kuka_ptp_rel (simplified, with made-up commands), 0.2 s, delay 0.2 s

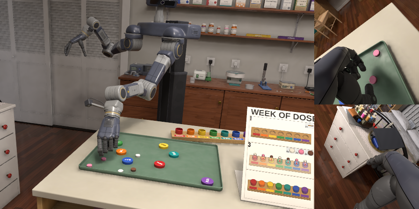R joints 80 78 -53 115 68 -100 36, 420 -370 1101, 0 0 -100, 97 -26 0, 96, tips 15 -12 123, 21 106 124, 4 106 125, -13 107 122, -28 104 102. L joints 22 53 15 42 -26 -59 23, 627 535 830, 0 0 -100, -62 -78 0, 17, tips 17 -24 107, 17 -69 108, 6 -44 74, -9 -40 65, -21 -39 60. Torso joints 577. Base. Camera 1013 1368 1290, -57 -77 -27, -81 58 7

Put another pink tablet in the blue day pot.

L: PTP_REL {A1 0.49, A2 -0.31, A3 -0.16, A4 -2.56, A5 -0.35, A6 2.67, A7 0.96}
L: GRIP(16.7)
